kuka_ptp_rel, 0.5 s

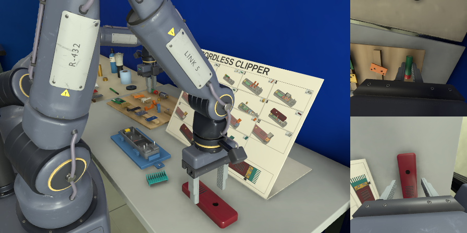R joints -14 18 -31 124 -17 36 89, 348 -298 40, 0 0 -100, -100 2 0, 68. L joints 37 60 49 57 -62 80 -77, 600 385 27, 0 0 -100, 99 10 0, 16. Torso joints 533. Base. Camera 17 -665 469, 50 74 -44, 82 -57 -3

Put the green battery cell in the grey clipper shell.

R: PTP_REL {A1 -0.15, A2 -0.22, A3 -0.03, A4 -0.04, A5 -0.08, A6 0.29, A7 0.10}
L: PTP_REL {A1 0.05, A2 -9.10, A3 3.41, A4 8.93, A5 3.85, A6 3.81, A7 5.22}
L: GRIP(9.5)
SET_torso({t1 -1.3})
